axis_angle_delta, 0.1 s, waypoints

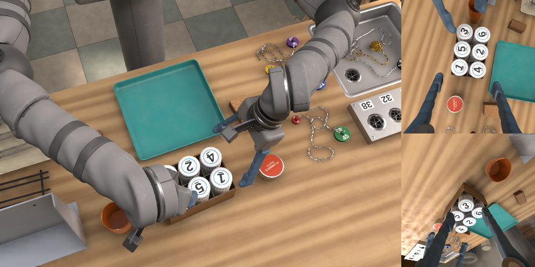R 617 -40 170, -25 18 -95, -58 -81 0, 70. L 563 112 150, 4 -31 -95, -99 -14 0, 124. Camera 844 -71 979, -38 14 -91, 27 96 3

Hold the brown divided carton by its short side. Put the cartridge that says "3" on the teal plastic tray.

right position: 0.5 0.2 -1.8; rotation: 0.26 -0.80 -0.55 0.6; gripper: 7.0
left position: 0.1 -0.2 -1.2; rotation: -0.12 0.04 0.99 1.3
